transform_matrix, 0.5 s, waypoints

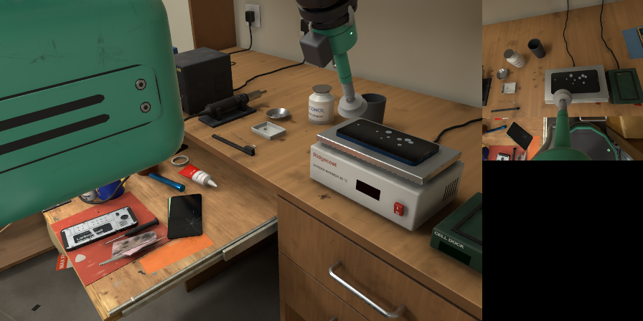R 517 100 285, 47 11 -88, 3 -99 -10, 40. Camera 50 -249 527, 50 70 -50, 79 -61 -7
matrix: 0.883 0.034 0.468 0.517 -0.018 -0.994 0.105 0.100 0.468 -0.101 -0.878 0.285; gripper: 0.040

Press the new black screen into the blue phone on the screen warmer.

matrix: 0.806 0.049 0.590 0.501 -0.038 -0.990 0.134 0.097 0.591 -0.131 -0.796 0.305
